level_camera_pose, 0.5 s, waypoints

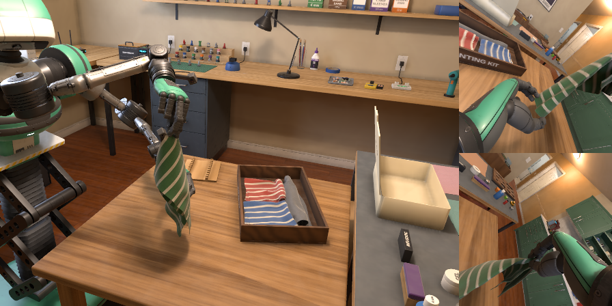R -127 324 815, -10 88 -46, 61 -31 -73, 0, tips 15 39 124, 24 52 126, 6 53 125, -10 43 55, -22 42 51. L -146 569 926, -13 29 -95, -99 -12 10, 45, tips 15 -17 125, 24 -77 126, 6 -77 125, -10 -40 66, -22 -39 59. Base. Camera 1425, 2 42 91, 100 -4 0
R468581454490588454561469427000t500500500i500500500m500500500r500500500l500500500 L464642482487529405401488510045t500500500i500500500m500500500r500500500l500500500 B500500500

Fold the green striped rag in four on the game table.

Rt502517494i497489496m499495498l500500501 L463644476482530406402487515045t500501500i500499500
